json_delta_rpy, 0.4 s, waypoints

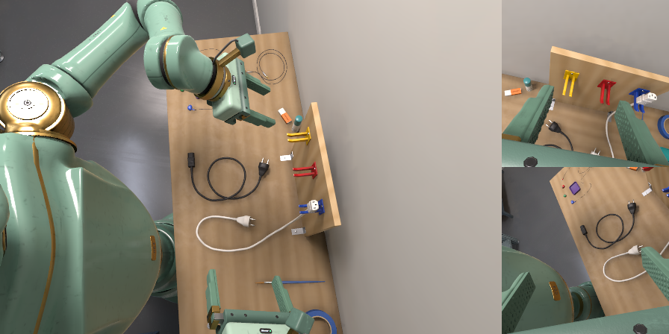R 360 -95 502, -9 73 -68, 90 -24 -37, 110. L 446 224 509, 70 -8 -71, -4 -100 8, 64. Camera 368 -55 1075, 5 27 -96, 99 -15 1

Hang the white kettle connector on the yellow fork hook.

{"right": {"position": {"x": -0.5, "y": 0.0, "z": 0.6}, "rotation": {"roll": 0.1, "pitch": 0.0, "yaw": 0.0}}, "left": {"position": {"x": 32.2, "y": -145.4, "z": -68.3}, "rotation": {"roll": 3.6, "pitch": -1.3, "yaw": 0.9}}}
